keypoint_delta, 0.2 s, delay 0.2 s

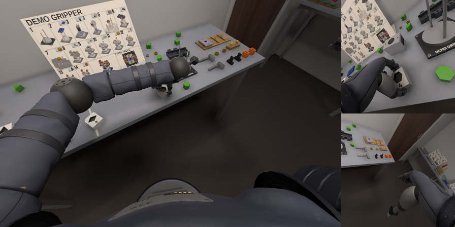R 410 199 287, 0 100 0, 36 0 93, 96, tips 15 -12 123, 21 106 124, 4 106 125, -13 107 122, -28 104 102. L -33 485 450, 0 100 0, 66 0 -75, 53, tips 15 -12 125, 24 -80 125, 6 -80 125, -10 -40 64, -21 -39 58. Base. Camera 506, 0 84 55, 100 0 0

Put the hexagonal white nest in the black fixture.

R500500500500500500499500500t500500500 L466464489489499511511499488t502469493i499517497m500517496r500500495l501499497 B500500500
